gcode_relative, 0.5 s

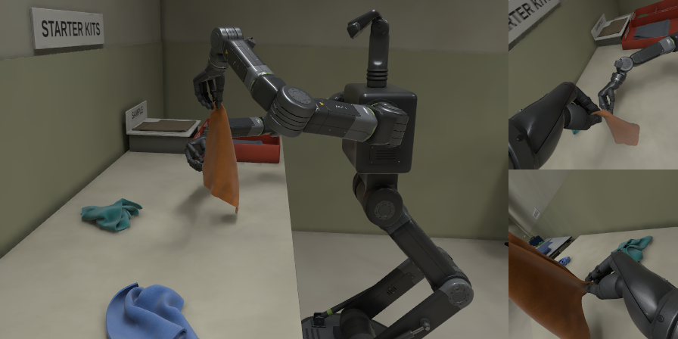R 557 28 182, -37 84 -40, 92 40 0, 1, tips 15 37 126, 23 53 126, 4 54 127, -13 47 122, -28 49 109. L 511 83 382, -12 -12 -98, -70 71 0, 0, tips 16 -37 126, 22 -50 126, 4 -52 127, -12 -47 122, -28 -49 109. Base. Camera 375 1477 602, 1 -96 -29, -100 -2 4

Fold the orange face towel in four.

T1 G91 G1 X0.0 Y0.0 Z0.0 A0.0 B0.0 C0.0 S0.0
